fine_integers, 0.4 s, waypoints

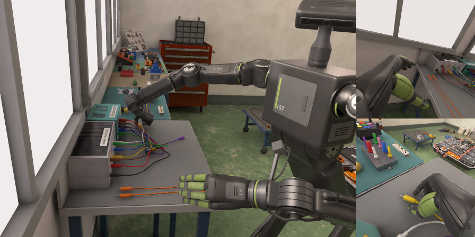R 421 -650 17, 9 -45 -89, -98 -22 0, 14, tips 15 27 124, 16 67 125, 6 43 75, -10 40 66, -21 39 60. L 526 161 191, -2 -85 -53, -96 17 -23, 96, tips 15 12 123, 21 -106 124, 4 -106 125, -13 -107 122, -28 -104 102. Base. Camera 872 685 602, -42 -83 -36, -90 42 6
42083,-65007,1734,21788,-17480,5233,1357,1529,2664,12421,1554,6695,12521,617,4346,7451,-951,4023,6594,-2146,3892,5971,52576,16085,19129,13810,-18747,10214,9600,1505,1199,12309,2111,-10567,12423,400,-10620,12530,-1256,-10691,12154,-2816,-10436,10223,0,0,0

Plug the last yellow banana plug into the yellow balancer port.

42136,-64986,1268,21864,-17390,5252,606,1535,3236,12422,1559,6133,12529,612,4347,7442,-960,4018,6519,-2114,3907,5911,52604,16123,19101,13807,-18737,10211,9600,1503,1195,12310,2112,-10563,12425,400,-10616,12531,-1257,-10692,12153,-2816,-10434,10224,2,4,4
